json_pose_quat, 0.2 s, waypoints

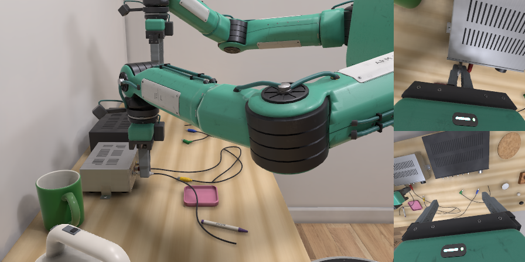R 670 -179 1024, 0 0 -100, 0 -100 0, 110. L 675 105 828, 1 0 -100, 1 -100 0, 10. Camera 555 826 1188, 0 -94 -34, -100 -1 0
{"right": {"position": [0.670, -0.179, 1.024], "rotation": [0.001, 1.000, 0.001, -0.001], "gripper": 0.110}, "left": {"position": [0.675, 0.105, 0.828], "rotation": [0.001, -1.000, -0.003, -0.007], "gripper": 0.010}}

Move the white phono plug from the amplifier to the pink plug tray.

{"right": {"position": [0.669, -0.179, 1.024], "rotation": [0.001, 1.000, 0.000, 0.000]}, "left": {"position": [0.666, 0.105, 0.829], "rotation": [0.001, -1.000, -0.003, -0.003], "gripper": 0.000}}
